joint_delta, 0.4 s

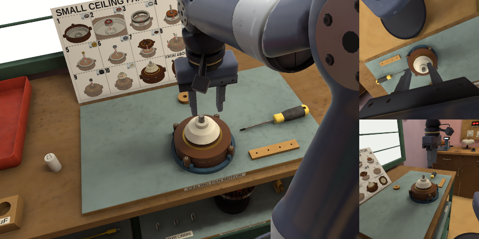R joints 11 9 99 0 72 12, 393 -67 220, 0 -1 -100, 40 92 0, 44. Torso joints 436. Base. Camera 22 190 674, 61 -31 -73, -53 -84 -8

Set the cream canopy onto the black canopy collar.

done
